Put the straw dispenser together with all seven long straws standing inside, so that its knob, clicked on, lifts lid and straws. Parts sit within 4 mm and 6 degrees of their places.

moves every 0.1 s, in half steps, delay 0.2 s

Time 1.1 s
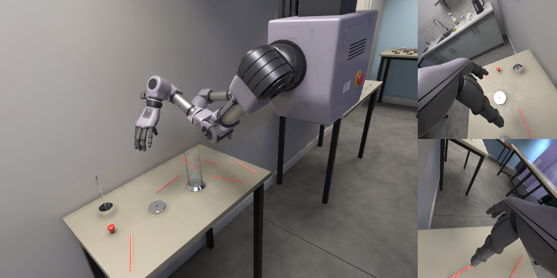C527 R502660570495600503598504521096t515488623i526605624m505606625r484606622l460602603e547583526 L429619490497599510545493589096t515512623i526395624m505394625r484394622l460398603e502597460

hold
B499500496
B495501486
B489501473
B483502460
B479503447
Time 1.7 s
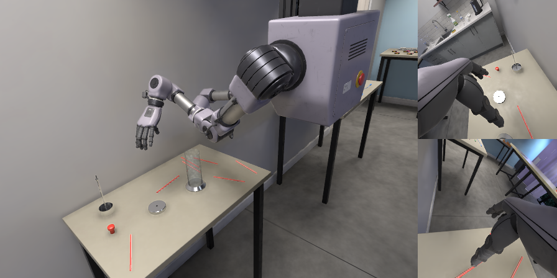C527 R506660571495600504598504518096t515488623i526605624m505606625r484606622l460602603e549583526 L431619493497599510547493588096t515512623i526395624m505394625r484394622l460398603e503597460

B476504438
B473504430
B471504427
B470504424
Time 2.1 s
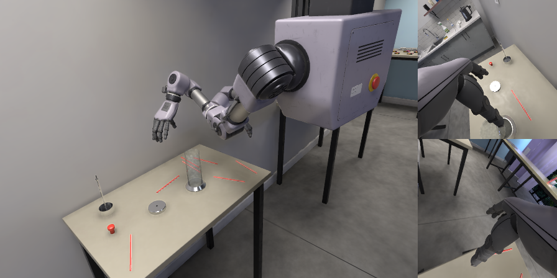C527 R535660573495600504600504502096t515488623i526605624m505606625r484606622l460602603e568583523 L449619509498599510561493579096t515512623i526395624m505394625r484394622l460398603e512597464

B470505424
B472505428
B475504435
B478503444
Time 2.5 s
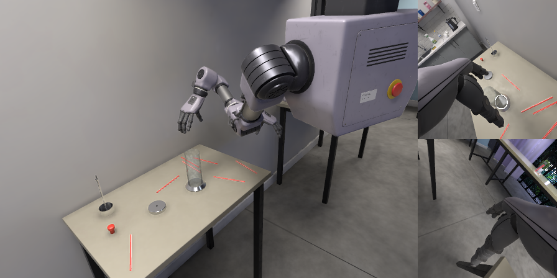C527 R579660567497600505597504477096t515488623i526605624m505606625r484606622l460602603e601583508 L479620526501599510579493561096t515512623i526395624m505394625r484394622l460398603e531597468

B482502454
B487502465
B493501480
hold
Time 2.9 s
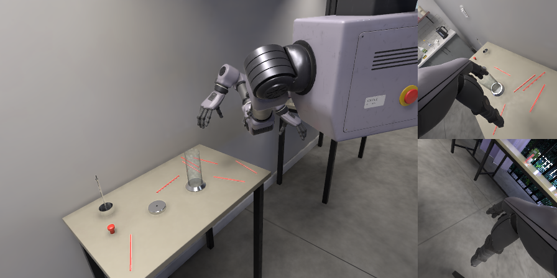C527 R603660559497600506593504463096t515488623i526605624m505606625r484606622l460602603e616583498 L498620532503599510587493550096t515512623i526395624m505394625r484394622l460398603e541597467

hold
hold
hold
hold
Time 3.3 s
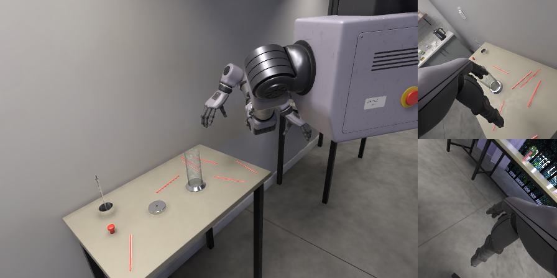C527 R605660559498600506592504462096t515488623i526605624m505606625r484606622l460602603e617583497 L499619533503599510587493548096t515512623i526395624m505394625r484394622l460398603e542597467

hold
Lm500510500r500504501
Lm500534493r502523499l503512505
Lm500555471r505557480l509543503
Li500501500m500550457r504560455l513562480
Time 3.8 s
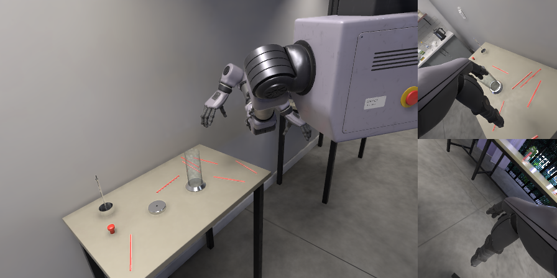C527 R605660558498600506592504462096t515488623i526605624m505606625r484606622l460602603e617583497 L499619533503599510587493548096t515512623i526395624m505406625r485400623l461400604e542597467

Lm500528461r503540449l509549456
Lm500509478l504523455
hold
Lm500501494r500500494
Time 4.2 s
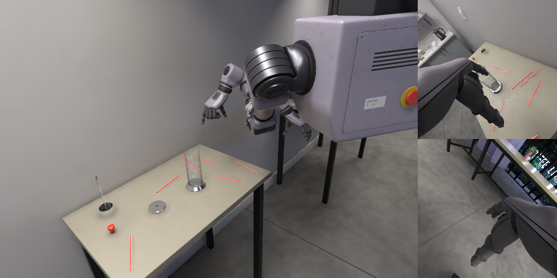C527 R605660558498600506592504462096t515488623i526605624m505606625r484606622l460602603e617583497 L499619533503599510587493548072t515512623i526396625m505456580r489460572l473463569e542597467

L497500498t500498501i499506501l500500497
L487502494500500503500t500495501i499510501m500500497
L470504487502500504500t500491501i499512501
L450506477503502507500t500489501i499511498
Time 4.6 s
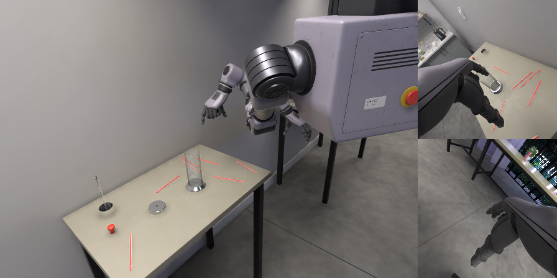C527 R605660559498600506592504462096t515488623i526605624m505606625r484606622l460602603e617583497 L498620533502599510587493548067t515511623i525401625m505457574r489460566l473463560e541597467

L430508468501504508500t500488501i499511493
L415512460500506510500i499511488
L405514455499510509500t500496497i500510487
L402514451497512508500t500494492i499509490
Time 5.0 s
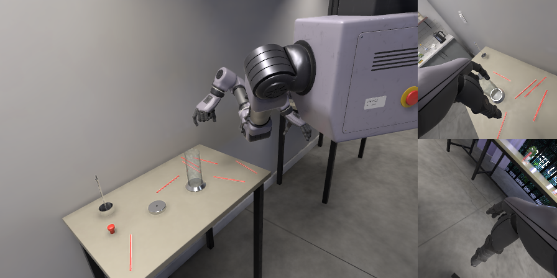C527 R605660558498600506592504462096t515488623i526605624m505606625r484606622l460602603e617583497 L487621528498599512588496547047t515498625i524415621m505457574r489460566l473463560e537601463

L401514453494514508500t500492488i499509495
L405512455491518506500t500490486i499510499
L403512454489520505500t500490490i499511500
L401512453488520504500t500490494i499505500
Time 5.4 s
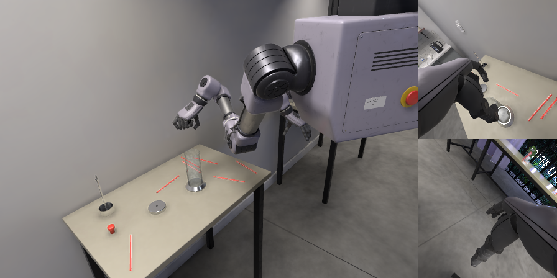C527 R605660559498600506592504462096t515488623i526605624m505606625r484606622l460602603e617583497 L463625516493599508593504536030t515488614i523429609m505457574r489460566l473463560e519609452

L401512453486520502500t500490498i500505500
L402512455484522501500t500490499
L403512457486522500500t500495500i500501500
L401512453486522500500t501500499i500504498m500500499r500500499l500500499
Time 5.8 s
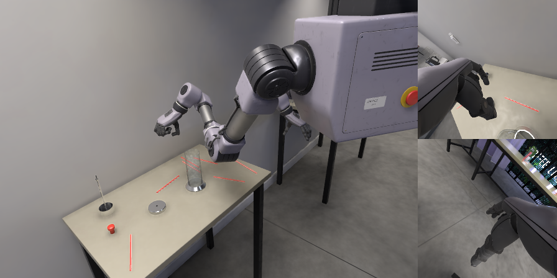C527 R605660558498600506592504462096t515488623i526605624m505606625r484606622l460602603e617583497 L444627507492600501597507522016t515477608i522436610m505457574r489460566l473463560e506610444

L404510452487520498500t500503500i500501500m500499500r500499500l500499500
L404510452488518496500t500499500m500500501
L404510452491516496500t499497501m500500501
L402512448493514495500t500496500i500499500
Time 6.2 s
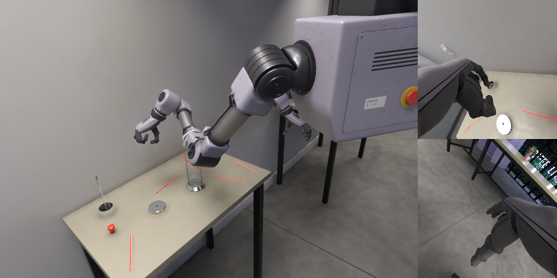C527 R605660558498600506592504462096t515488623i526605624m505606625r484606622l460602603e617583497 L423629497493599491600507506013t516475608i522439609m505456574r489460566l473462559e490607434

L403514447496510495500t500499499i500501499m500500499r500501500
L406516446501506496500t501495498i500505498m500500497r500500498l500500498
L405518443505504496500t500498500i500499500m500500499r500501500l500501500
L408520440510498497500t500499501m500500501
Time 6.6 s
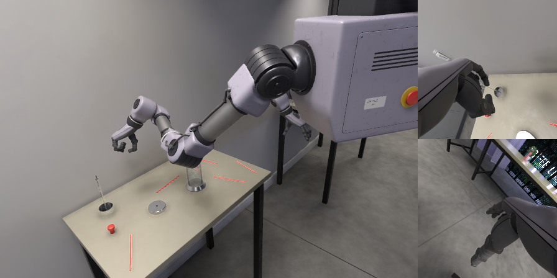C527 R605660558498600506592504462096t515488623i526605624m505606625r484606622l460602603e617583497 L402632486496599487600503496010t515472608i522438609m505456574r489460566l473462560e476600425

L412522441512494496500i500497501r500500501
L425522447514492498500t500500501m500500501
L442518457514492500500
L462514471512492501500
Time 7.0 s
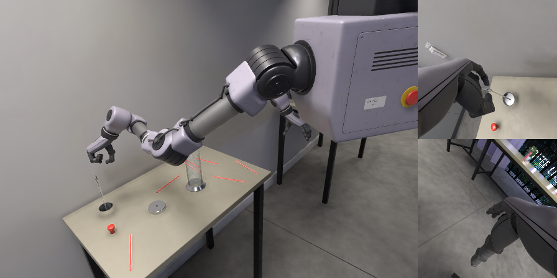C527 R605660558498600506592504462096t515488623i526605624m505606625r484606622l460602603e617583497 L381637472500600495600500499008t516470609i522438609m505456574r489460566l473463560e466591417

L478510482
L490504493502496501500
hold
hold
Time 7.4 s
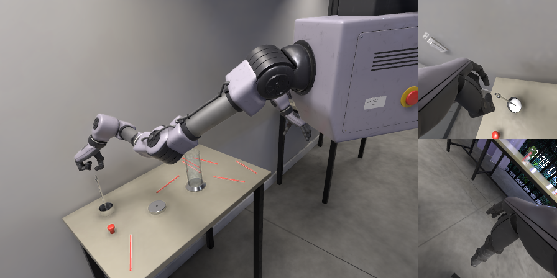C527 R605660558498600506592504462096t515488623i526605624m505606625r484606622l460602603e617583497 L375639468500600500600500502008t516470609i522438609m505456574r489460566l473463560e464589416

hold
hold
L502512501
L502524504
L502538504
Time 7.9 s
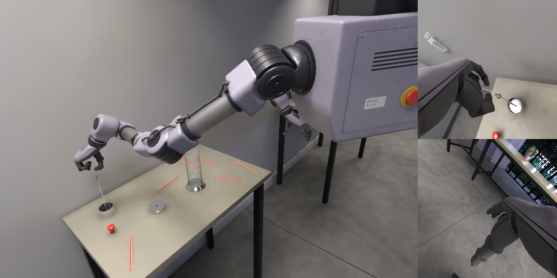C527 R605660558498600506592504462096t515488623i526605624m505606625r484606622l460602603e617583497 L375639468500600500600500503008t516470609i522438609m505456574r489460566l473463560e464589416

L500544503t500498499i500501500
L500538500t500495499i500505500
L502526501
L500512500t500496500i500505500
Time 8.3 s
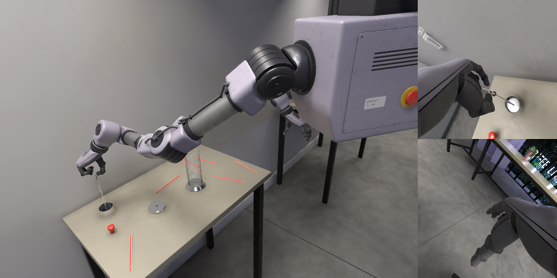C527 R605660559498600506592504462096t515488623i526605624m505606625r484606622l460602603e617583497 L376646468500600500600500503008t516469609i522438609m505456574r489460566l473463560e466591420

Li500505500
Lt500498500i500505500
Lt500498500i500505500
Lt500501500i500503500
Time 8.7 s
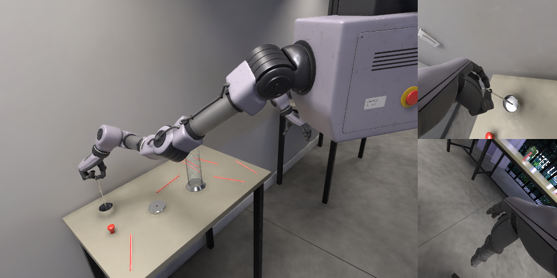C527 R605660558498600506592504462096t515488623i526605624m505606625r484606622l460602603e617583497 L376650469500600500600500503000t516465608i522444609m505456574r489460566l473463560e467591422

Lt500499499i500502499m500500499r500500499l500500499
Lt501496498i500504497m500500497r500500497l500500498
Lt501493497i500505496l500500497
Lt501493497m500500497r500500497
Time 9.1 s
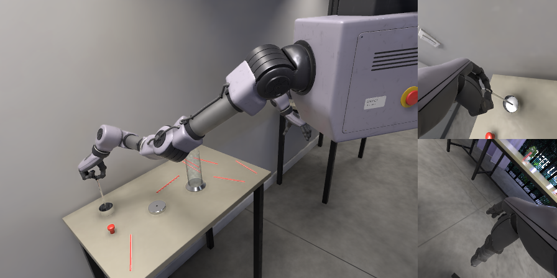C527 R605660558498600506592504462096t515488623i526605624m505606625r484606622l460602603e617583497 L376650469500600500600500503000t515465608i521447610m505456574r489460566l473463559e467591422

Lt501493497i500506497m500500497r500500497l500500497
Lm500500497
Lm500500497r500500497l500500498
L500498500m500500497r500500497l500500498
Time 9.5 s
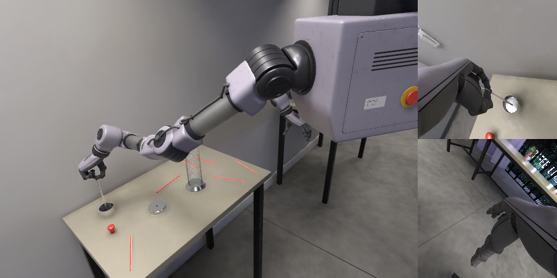C527 R605660558498600506592504462096t515488623i526605624m505606625r484606622l460602603e617583497 L376650469500600500600500503000t515463608i521448609m505456571r489460562l473463556e467591422

L500490503500502500500t502494498i500505497m500500497l500499498
L505484506500504500500t501497499i500503498m500500497r500499497l500499498
L511476515500508500500i500502498m500499498r500499499
L518468523498512499500r500498500l500499500
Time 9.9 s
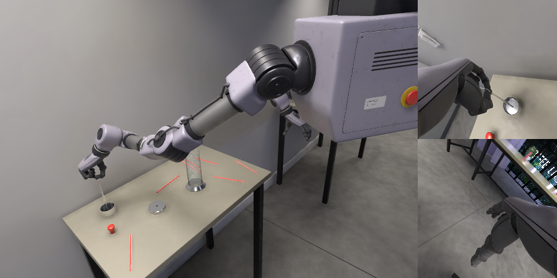C527 R605660558498600506592504462096t515488623i526605624m505606625r484606622l460602603e617583497 L376648469500600500600500502000t515463608i521448609m505456566r489460558l473462553e467591420

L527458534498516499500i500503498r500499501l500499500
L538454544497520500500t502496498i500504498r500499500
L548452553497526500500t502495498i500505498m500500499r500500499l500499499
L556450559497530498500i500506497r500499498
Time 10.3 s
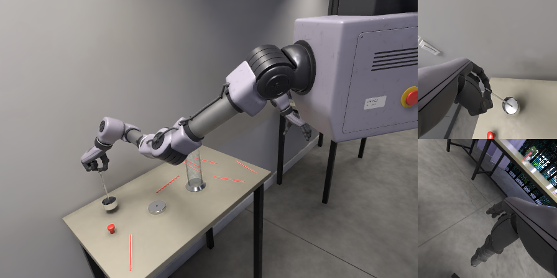C527 R605660558498600506592504462096t515488623i526605624m505606625r484606622l460602603e617583497 L380642474500600499600500494000t515463608i521447609m505455565r488458558l473461553e466592418

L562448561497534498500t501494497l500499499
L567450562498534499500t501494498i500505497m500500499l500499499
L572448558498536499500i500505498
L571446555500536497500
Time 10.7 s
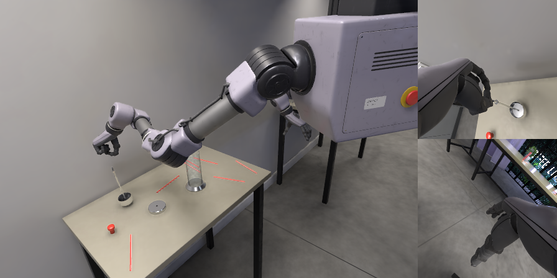C527 R605660558498600506592504462096t515488623i526605624m505606625r484606622l460602603e617583497 L391631486499600496596500473000t516461607i521450608m505455564r488457556l472460552e467592416

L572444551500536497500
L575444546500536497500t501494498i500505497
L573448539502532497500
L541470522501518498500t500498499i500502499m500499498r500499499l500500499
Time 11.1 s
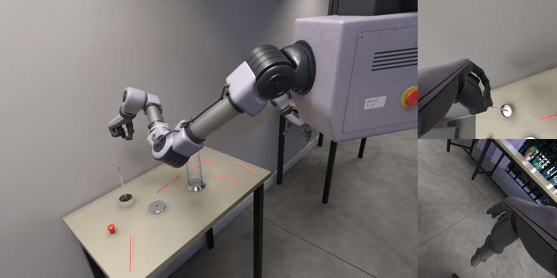C527 R605660558498600506592504462096t515488623i526605624m505606625r484606622l460602603e617583497 L409618499498600496584499446000t516460607i521451608m505455563r488457556l472460551e468593418

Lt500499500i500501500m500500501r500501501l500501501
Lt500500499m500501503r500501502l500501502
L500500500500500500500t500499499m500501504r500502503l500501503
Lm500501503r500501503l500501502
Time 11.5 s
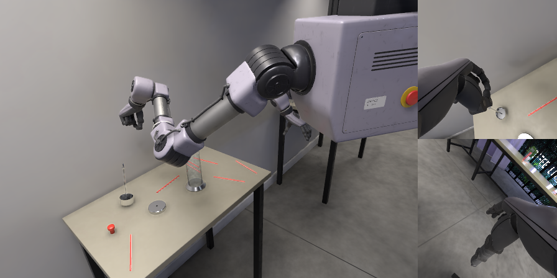C527 R605660558498600506592504462096t515488623i526605624m505606625r484606622l460602603e617583497 L417613503498600496577499436000t515460608i521450609m505455562r488457556l472460551e468594419

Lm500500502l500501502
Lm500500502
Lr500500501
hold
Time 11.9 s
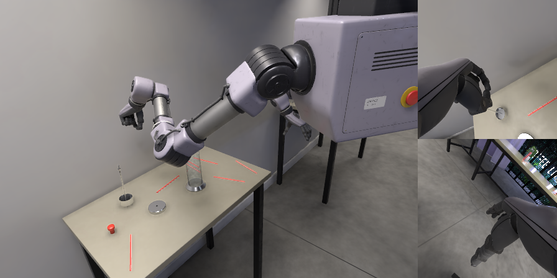C527 R605660558498600506592504462096t515488623i526605624m505606625r484606622l460602603e617583497 L417613503498600496577499436000t515461608i521450609m505456567r488459559l473461554e468594419

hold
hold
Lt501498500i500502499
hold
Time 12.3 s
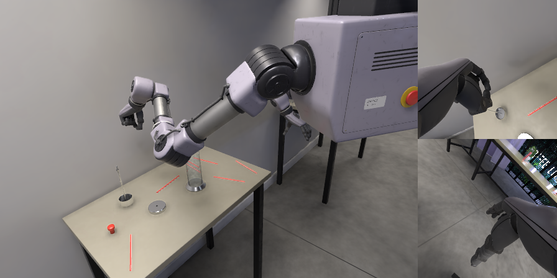C527 R605660558498600506592504462096t515488623i526605624m505606625r484606622l460602603e617583497 L417613503498600496577499436000t515461608i521450609m505456568r488459560l473461555e468594419

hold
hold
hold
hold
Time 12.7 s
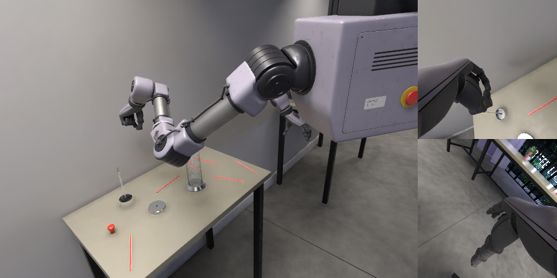C527 R605660558498600506592504462096t515488623i526605624m505606625r484606622l460602603e617583497 L417613503498600496577499436000t515461608i521450609m505456568r488459560l473461555e468594419

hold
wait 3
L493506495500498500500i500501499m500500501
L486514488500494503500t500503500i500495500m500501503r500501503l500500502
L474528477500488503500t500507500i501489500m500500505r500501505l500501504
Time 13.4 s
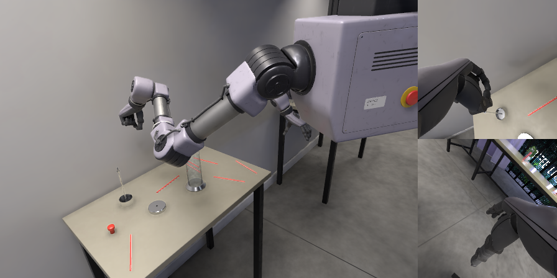C527 R605660558498600506592504462096t515488623i526605624m505606625r484606622l460602603e617583497 L417613502498600496577499437000t515461608i521450609m505456568r488459560l473461555e468594419

L463540466502484504500t500509500i501488500m500500505r500501505l500501504
L451550458502480504500l500501503
L444560451502478501500m500500502
L444564448503478500500
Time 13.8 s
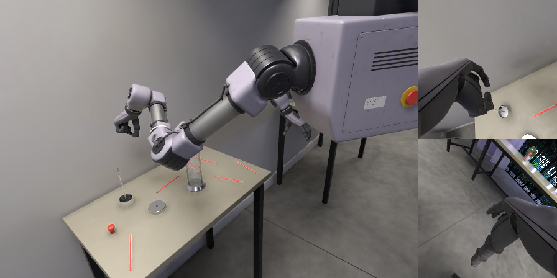C527 R605660558498600506592504462096t515488623i526605624m505606625r484606622l460602603e617583497 L409621496496600497584501446006t515468608i522438609m505456573r489460565l473463559e467593412

L445560449504480498500
L453556455504482498500
L462544464504486498500
L474530474502490497500
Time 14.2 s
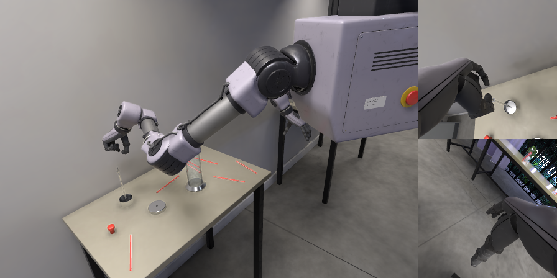C527 R605660558498600506592504462096t515488623i526605624m505606625r484606622l460602603e617583497 L398633486498600498591501458008t515470608i522437609m505456574r489460566l473463559e466593408

L483516486501494498500
hold
L500502500
hold
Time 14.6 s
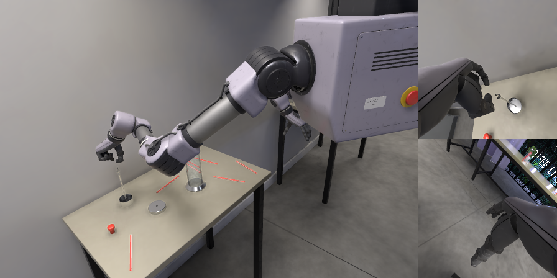C527 R605660558498600506592504462096t515488623i526605624m505606625r484606622l460602603e617583497 L393639481500600500593500464008t515470608i522437609m505456574r489460566l473463559e465592406

hold
L500500500
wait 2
L500510500
L502522501
L502536501
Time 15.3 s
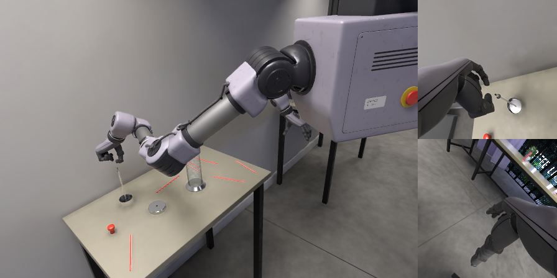C527 R605660558498600506592504462096t515488623i526605624m505606625r484606622l460602603e617583497 L393639481500600500593500464008t515470608i522437609m505456574r489460566l473463559e466592406

L500546500t500497500i500501500
L500540500t500494500i499505500
L502526501
L500512500i499505500
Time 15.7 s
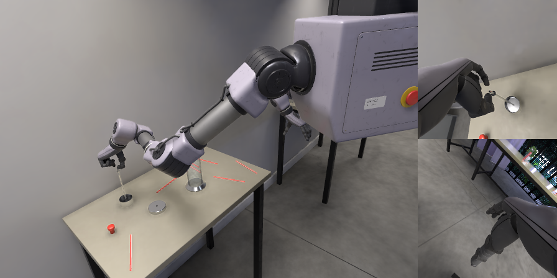C527 R605660558498600506592504462096t515488623i526605624m505606625r484606622l460602603e617583497 L393648482500600500593500464005t515468608i522439609m505456574r489460566l473463559e469596409

Lt500498500i499505500
Lt500498500i499505500
Lt500498500i499505500
Lt500501500i500501500
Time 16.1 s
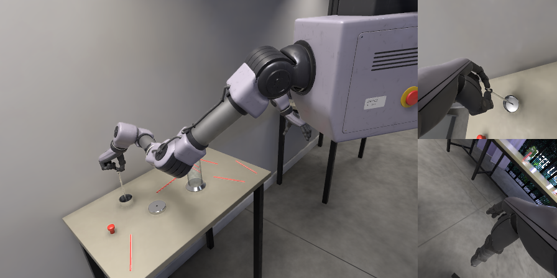C527 R605660558498600506592504462096t515488623i526605624m505606625r484606622l460602603e617583497 L393650482500600500593500464000t515464608i522444609m505456574r489460566l473463559e470597410

Lt501499498i500502498m500500499
Lt501495497i500504497m500500497r500500497l500500498
Lt501493496i499506496
L500500500t501494497i500505497m500500497r500500497l500500497
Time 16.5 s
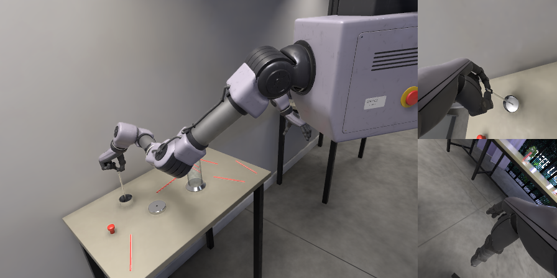C527 R605660558498600506592504462096t515488623i526605624m505606625r484606622l460602603e617583497 L393650482500600500593500464000t515464608i521447609m505456574r489460566l473463559e470597410

Lt501494498i499506497m500500497r500500497
Lm500500497l500500498
Lm500500497r500500497l500500498
L500496500m500500497r500499497l500500498
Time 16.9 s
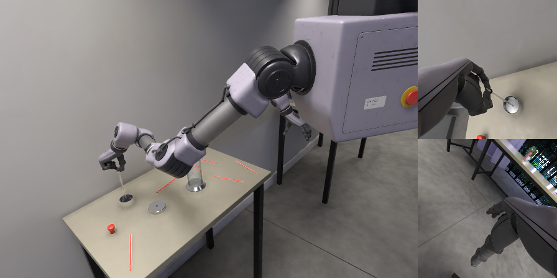C527 R605660558498600506592504462096t515488623i526605624m505606625r484606622l460602603e617583497 L393650482500600500593500464000t515463607i521447609m505456569r489460561l473463556e470597410

L503490502
L507482505500502500500m500500497r500499497l500499498
L511472508501504498500
L520460514501506498500t502494497m500500497r500499498l500499498
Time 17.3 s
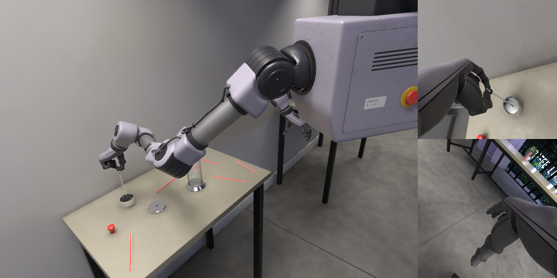C527 R605660558498600506592504462096t515488623i526605624m505606625r484606622l460602603e617583497 L394648482500600500593500463000t515463608i521447609m505456566r488459558l473463554e469596409

L530452523501508498500
L543444530501512496500
L552440534501516496500m500499499r500499500l500499499
L560436537500520497500
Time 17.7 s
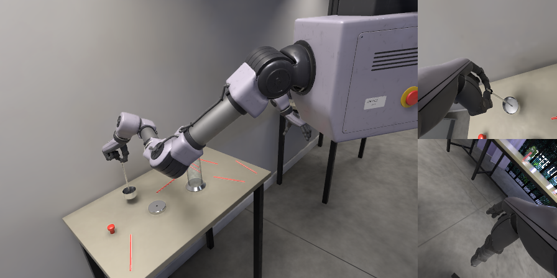C527 R605660558498600506592504462096t515488623i526605624m505606625r484606622l460602603e617583497 L399639486501600501591500459000t515463608i521447609m505456563r488458556l473462552e467595407

L569436541500522497500
L570436539498524496500
L572436536498526496500
L577432537498528499500
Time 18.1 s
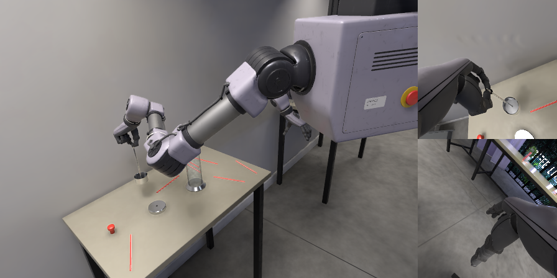C527 R605660558498600506592504462096t515488623i526605624m505606625r484606622l460602603e617583497 L413626494503600500584498446000t515463608i521447609m505455563r488457556l472461551e466593406

L577434532497528500500
L580436532497530500500
L580442529497532500500
L582446526499534502500
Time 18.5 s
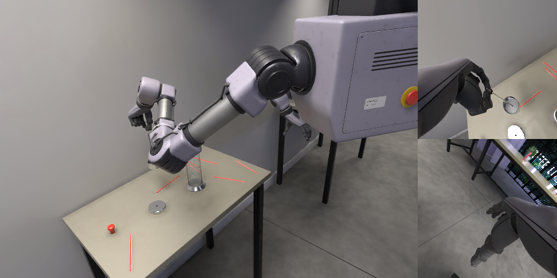C527 R605660558498600506592504462096t515488623i526605624m505606625r484606622l460602603e617583497 L430612501502600498571497430000t515463608i521447609m505455563r488457556l472461551e466593410

L589452526499536502500
L589464526497534500500
L584476523498530499500
L579484519500528497500
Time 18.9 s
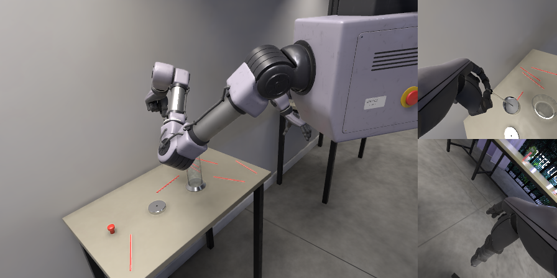C527 R605660558498600506592504462096t515488623i526605624m505606625r484606622l460602603e617583497 L448601506500600496552497414000t515463608i521447609m505455563r488457556l472461551e471597418

L567494515498524496500
L556500515498520496500
L542502510500514497500
L528504505500508497500
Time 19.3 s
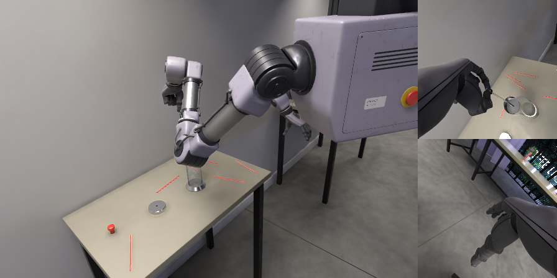C527 R605660558498600506592504462096t515488623i526605624m505606625r484606622l460602603e617583497 L464598510500600496534496406000t515463608i521447609m505455563r488457556l472461551e480602429

L515502503
hold
L500500500
hold
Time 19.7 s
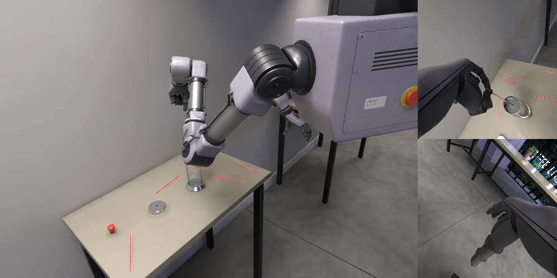C527 R605660558498600506592504462096t515488623i526605624m505606625r484606622l460602603e617583497 L469599511501600495529495404000t515463608i521447609m505455563r488457556l472461551e485605432

hold
hold
hold
hold
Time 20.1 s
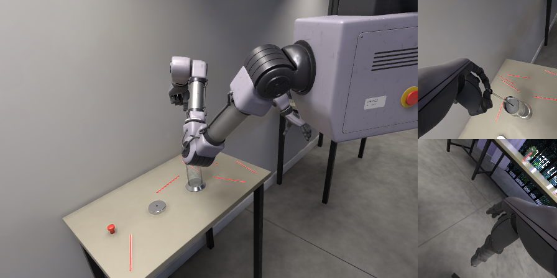C527 R605660558498600506592504462096t515488623i526605624m505606625r484606622l460602603e617583497 L469599511501600495529495404000t515463608i521447609m505455563r488457556l472461551e485605432

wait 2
L500502500
L502504501
L502504501
L501504498
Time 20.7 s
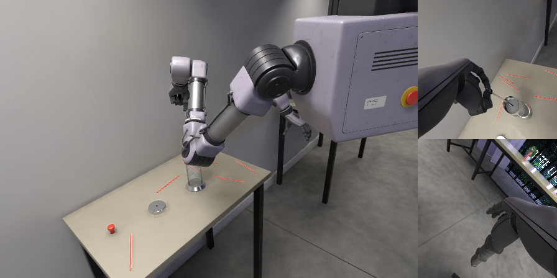C527 R605660558498600506592504462096t515488623i526605624m505606625r484606622l460602603e617583497 L469599511501600495529495404000t515463608i521447609m505455563r488457556l472461551e485605432

L501506498
L501506498
L500506500
L500504500
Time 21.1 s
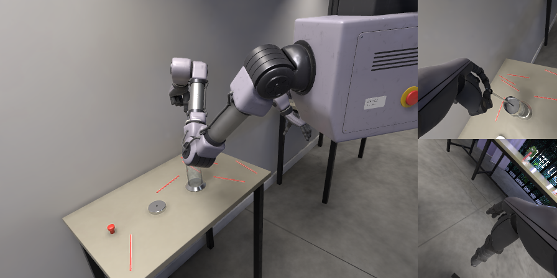C527 R605660558498600506592504462096t515488623i526605624m505606625r484606622l460602603e617583497 L470600511501600495529495404000t515463608i521447609m505455563r488457556l472461551e486606432

hold
hold
hold
hold
